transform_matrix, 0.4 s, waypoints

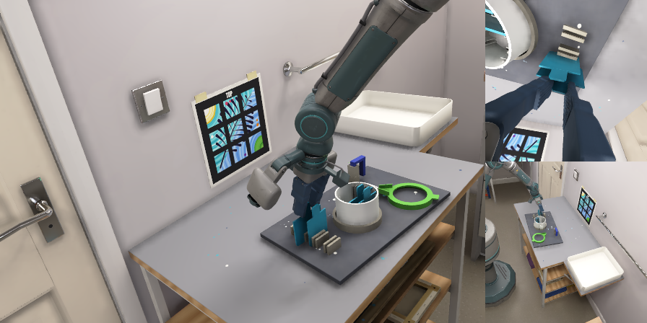R 606 -55 102, 30 -11 -95, 35 94 0, 23. Camera 242 640 619, 52 -73 -44, -85 -51 -17
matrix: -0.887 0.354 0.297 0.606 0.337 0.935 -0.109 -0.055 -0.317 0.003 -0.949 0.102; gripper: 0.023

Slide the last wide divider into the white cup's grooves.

matrix: -0.886 0.354 0.298 0.606 0.337 0.935 -0.110 -0.055 -0.318 0.003 -0.948 0.127; gripper: 0.000
